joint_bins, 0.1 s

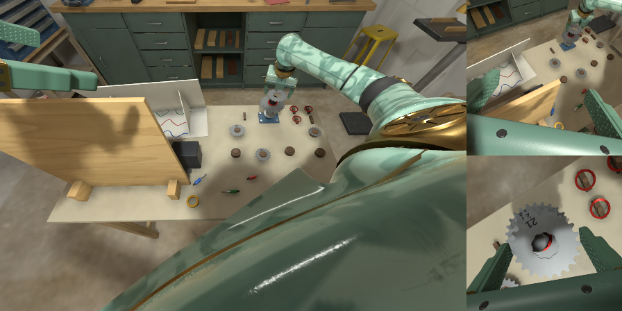R joints 37 62 -33 83 83 -100 -89, 478 -541 155, 18 -22 -96, -78 -62 0, 87. L joints 94 40 -58 124 -114 80 -10, 402 21 506, 35 -71 -61, -93 -33 -15, 110. Torso joints 438. Base. Camera 93 -40 621, 43 -30 -85, -57 -82 0

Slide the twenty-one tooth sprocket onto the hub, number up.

129 127 128 126 127 128 127 175 128 128 128 128 128 128 128 255 128 128 128 128
